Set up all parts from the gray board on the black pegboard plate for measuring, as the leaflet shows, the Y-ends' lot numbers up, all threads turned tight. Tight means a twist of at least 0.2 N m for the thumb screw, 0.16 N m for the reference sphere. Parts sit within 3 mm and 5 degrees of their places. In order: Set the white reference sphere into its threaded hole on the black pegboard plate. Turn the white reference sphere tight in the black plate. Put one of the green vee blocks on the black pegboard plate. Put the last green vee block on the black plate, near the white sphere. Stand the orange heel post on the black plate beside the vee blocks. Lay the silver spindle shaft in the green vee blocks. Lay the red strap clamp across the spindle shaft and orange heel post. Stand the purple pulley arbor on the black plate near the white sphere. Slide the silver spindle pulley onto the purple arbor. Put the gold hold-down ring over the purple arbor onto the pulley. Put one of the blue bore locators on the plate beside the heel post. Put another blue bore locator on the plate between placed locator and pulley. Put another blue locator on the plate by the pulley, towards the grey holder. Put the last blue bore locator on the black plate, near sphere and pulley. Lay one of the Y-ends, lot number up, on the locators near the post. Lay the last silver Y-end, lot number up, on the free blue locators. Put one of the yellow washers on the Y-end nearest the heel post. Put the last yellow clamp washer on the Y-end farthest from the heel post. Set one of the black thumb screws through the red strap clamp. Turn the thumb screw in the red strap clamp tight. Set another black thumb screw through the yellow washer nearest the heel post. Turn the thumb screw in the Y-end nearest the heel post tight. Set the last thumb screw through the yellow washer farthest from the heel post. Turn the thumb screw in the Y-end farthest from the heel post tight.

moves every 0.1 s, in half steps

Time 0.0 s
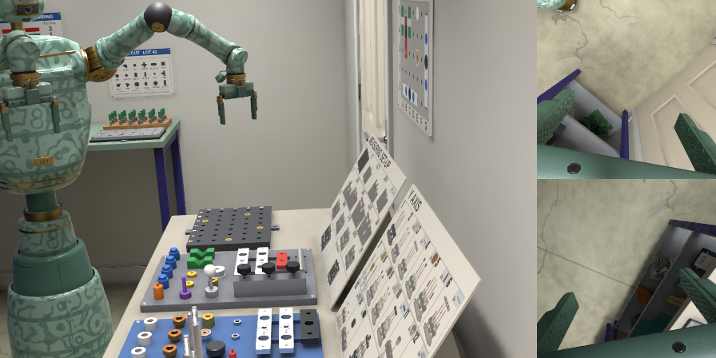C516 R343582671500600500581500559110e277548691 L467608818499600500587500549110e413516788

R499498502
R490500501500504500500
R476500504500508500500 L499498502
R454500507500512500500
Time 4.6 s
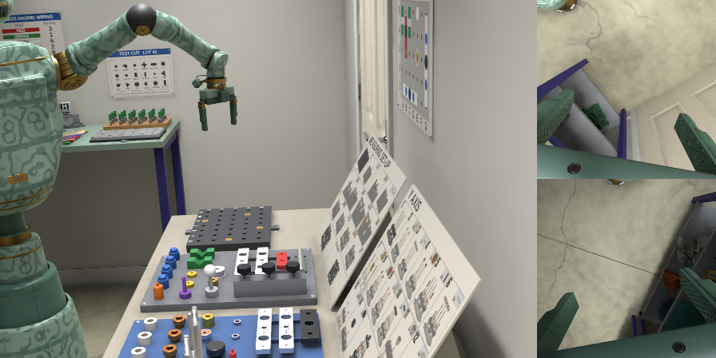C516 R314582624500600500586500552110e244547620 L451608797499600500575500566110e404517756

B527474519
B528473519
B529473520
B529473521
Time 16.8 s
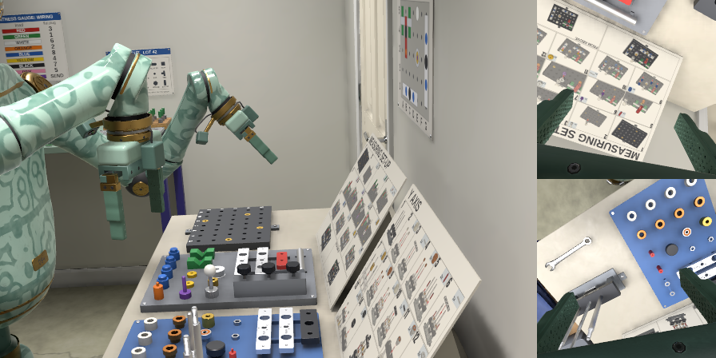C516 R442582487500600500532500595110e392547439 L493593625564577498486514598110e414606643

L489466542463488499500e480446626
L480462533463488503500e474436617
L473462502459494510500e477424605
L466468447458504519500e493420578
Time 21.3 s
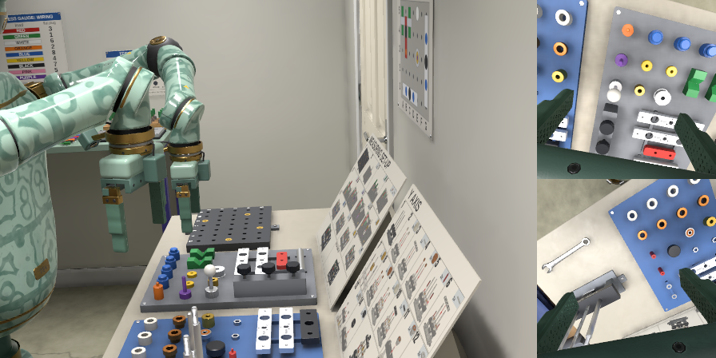C516 R443587487500600500532500595110e391546438 L451612573500600500504500600110e435535640

R500534500e500520496 Le500514504
R500540500e503526495 Le500516504
R500540500e503528495 Le500516504
R497542501e503532495 Le501518503
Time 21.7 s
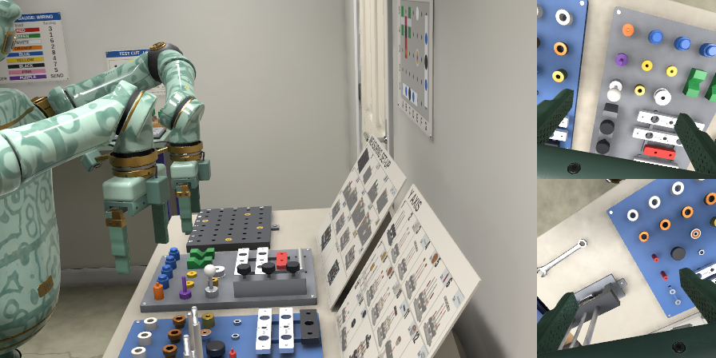C516 R443595487500600500532500595110e391552437 L451612573500600500504500600110e435539642

R497540501e503532495 Le501518503
R500540500e505532496 Le501518503
R500538500e505530496 Le501518503
R497536501e505528496 Le501518503
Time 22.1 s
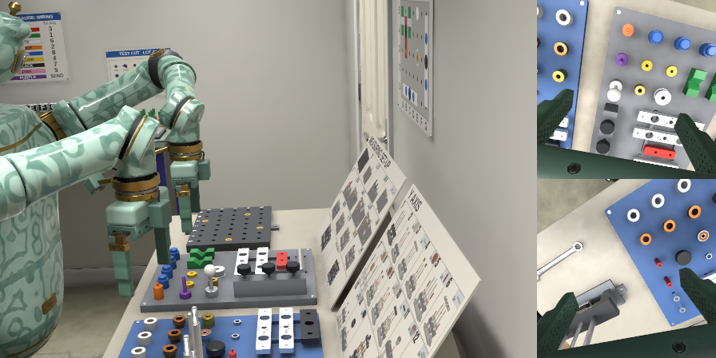C516 R443605487500600500532500595110e392559436 L451612573500600500504500600110e435543642

R497530501e503524495 Le500516500
R498526499e502520497 L498500499e500514500
R498522499e502516497 L499502502e501512498
R499516502 Le502510501
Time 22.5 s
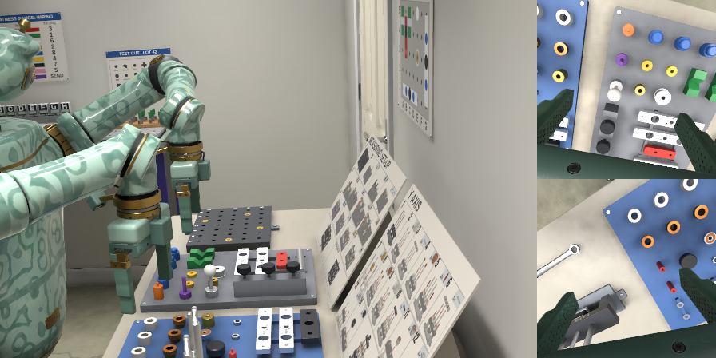C516 R443611487500600500532500595110e392563435 L451612573500600500504500600110e435546643

R497508501
hold
hold
hold
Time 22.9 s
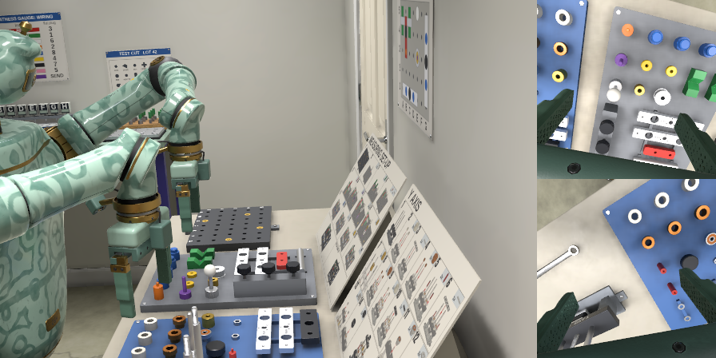C516 R442612487500600500532500595110e392564435 L451612573500600500504500600110e435546643

hold
L504500498500500500460
L509504493500500500460
L516532489500500500460
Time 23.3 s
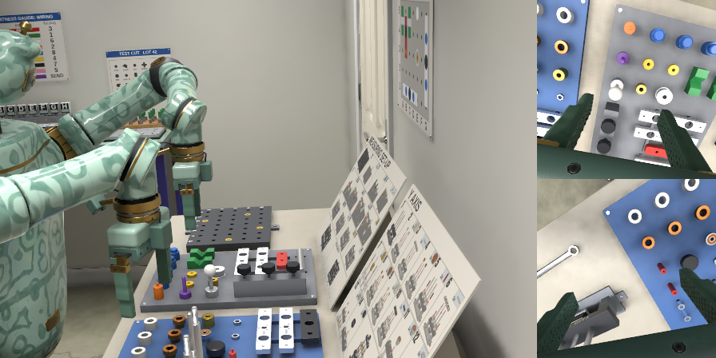C516 R442612487500600500532500595110e392564435 L452612572500600500504500600070e436546642

L524560487500500500468
L527576486
L524574487501500498500
L515558490
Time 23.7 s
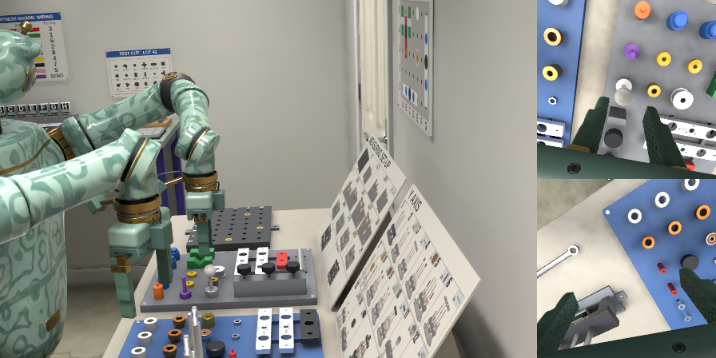C516 R442612487500600500532500595110e392564435 L458628569500600501504499600038e441555638

L508538495
L503518499
hold
hold
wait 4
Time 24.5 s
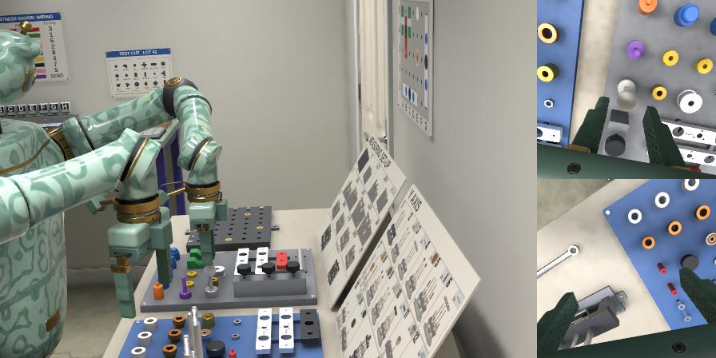C516 R442612487500600500532500595110e392564435 L458631569500600500504500600038e442558637

hold
L497512501
L497526501
L499544502
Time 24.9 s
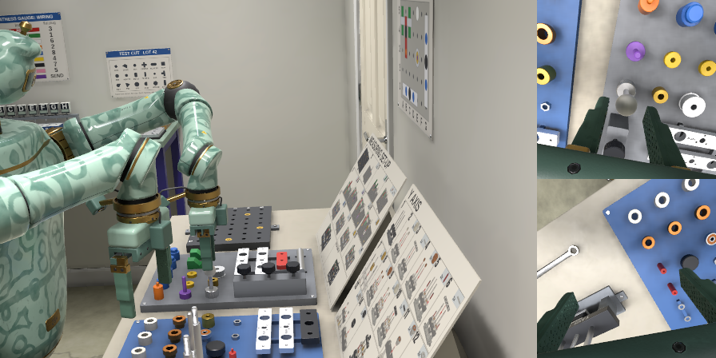C516 R442612487500600500532500595110e392564435 L458634569500600500504500600038e443560637

L499554502
L498560499498498499500
L498556499
L499544502
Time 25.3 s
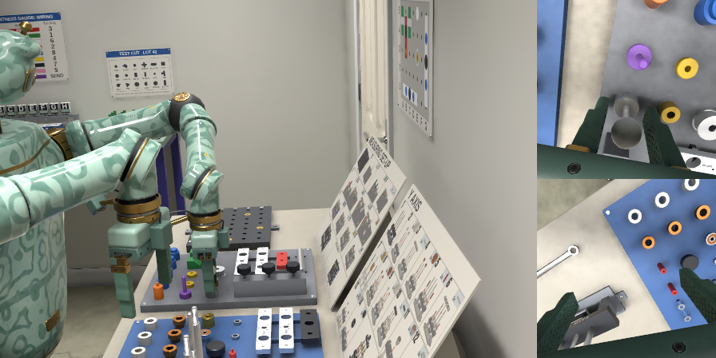C516 R442612487500600500532500595110e392564435 L458646569500600500503500600038e445567636

L499528502
L498514499
L498504499
hold
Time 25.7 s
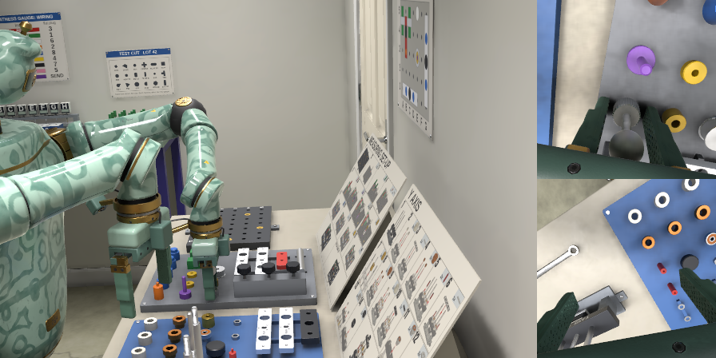C516 R442612487500600500532500595110e392564435 L458650569501600500503500600038e446570635

L499498502500500500462
hold
hold
hold
L500496500
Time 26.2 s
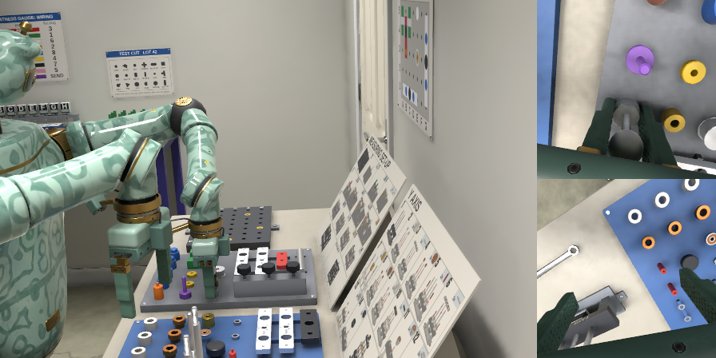C516 R442612487500600500532500595110e392564435 L458650569500600500503500600027e446570636

L500484500
L499468502
L502454513500496500500
L505450526500490500500
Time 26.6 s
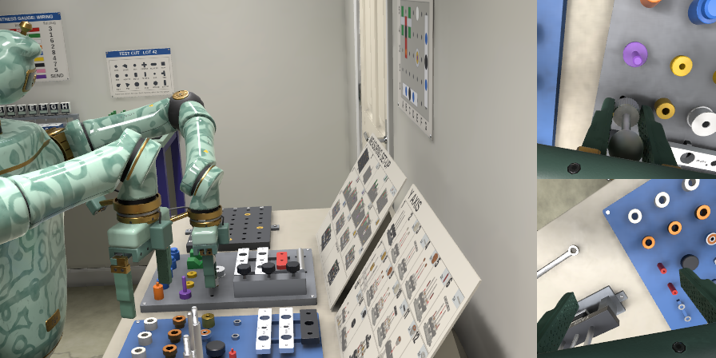C516 R442612487500600500532500595110e392564435 L459643571501600500501500600027e444566637

L514464555500478500500
L520486582500468500500
L522498595500462500500
L521498597502460501500
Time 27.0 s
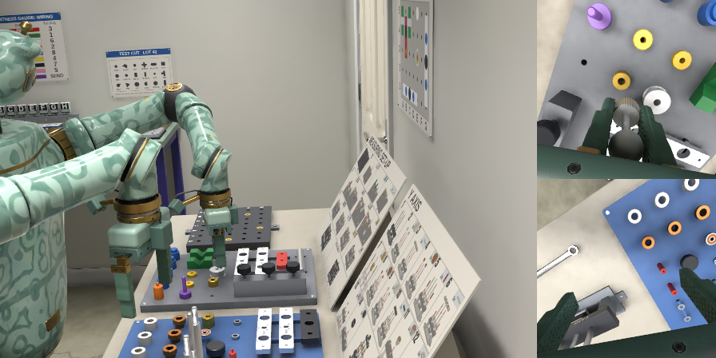C516 R442612487500600500532500595110e392564435 L463640588501600499477501597027e439563651

L522498595502460501500
L522498595500462500500
L522498595500462500500
L522496595502462501500
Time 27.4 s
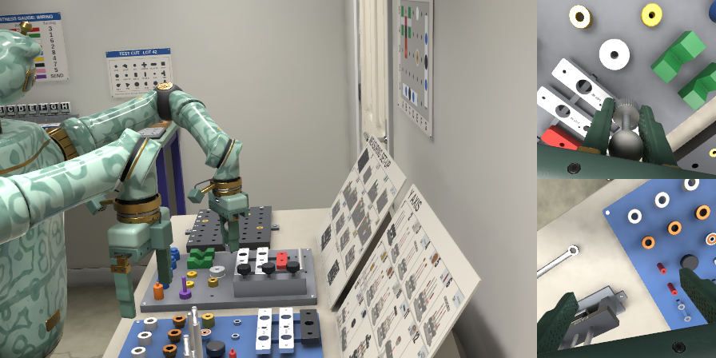C516 R442612487500600500532500595110e392564435 L468640606501600499454501589027e431564665

L523498593502462501500
L523498593501462498500
L523498593501462498500e462520545
L522496595502462501500e465526542
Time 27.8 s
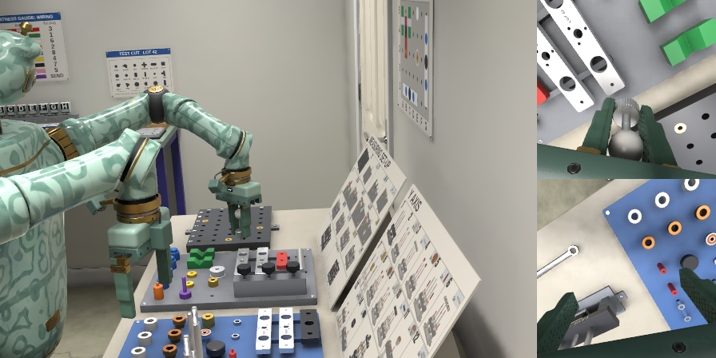C516 R442612487500600500532500595110e392564435 L473640628500600499428501569027e422567676

Re497492501 L522498595502462501500
L523496593500460500500
L523496593501460498500
L522498595501462498500
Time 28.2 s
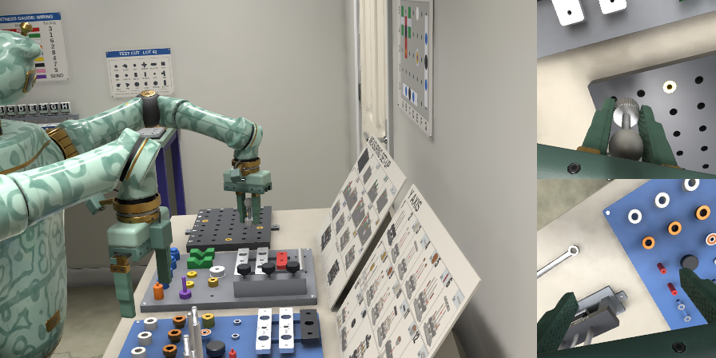C516 R442612487500600500532500595110e392563435 L478640649500600499411501546027e416571682

L525500594501462498500
L524502589500462500500e489520510
L516514563502462501500
L507526535502464501500
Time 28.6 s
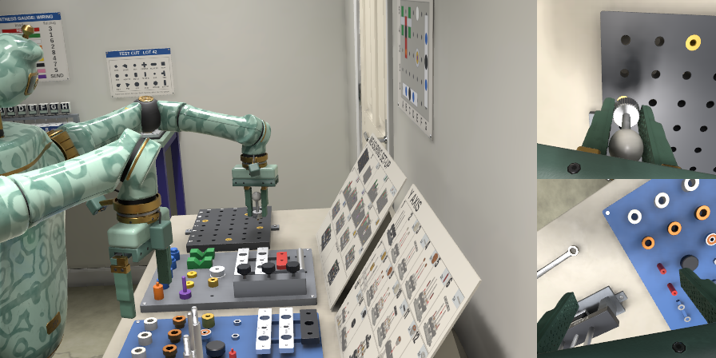C516 R442612487500600500532500595110e392564435 L483642665500600499402500519027e413574684

L504518512501478498500
L499506502501492498500
hold
hold
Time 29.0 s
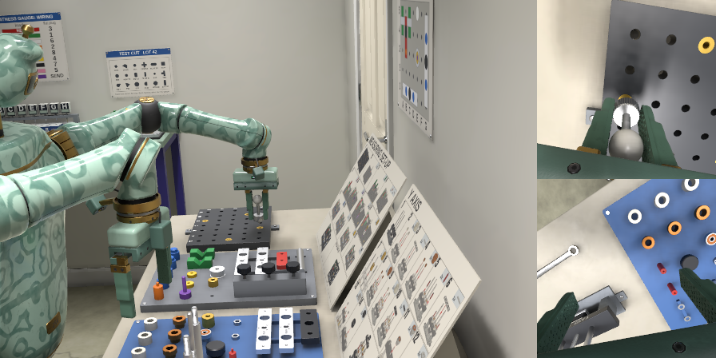C516 R442612487500600500532500595110e392564435 L483644665500600500401500512027e414575684

L500504500
L499510502
L499512502
L500510500501500498500
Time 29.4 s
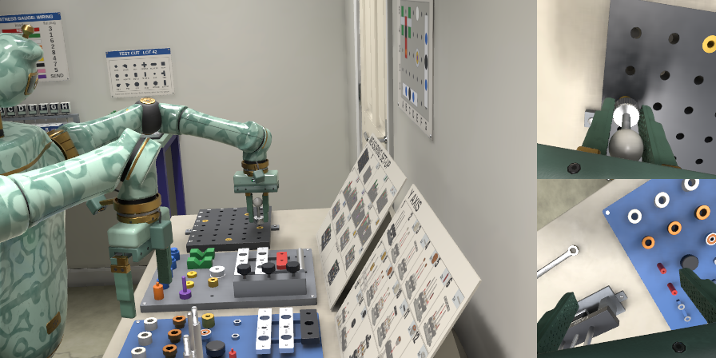C516 R442612487500600500532500595110e392564435 L483646666501600500401501512027e414576684

L501508498
hold
L500502500
L499500502
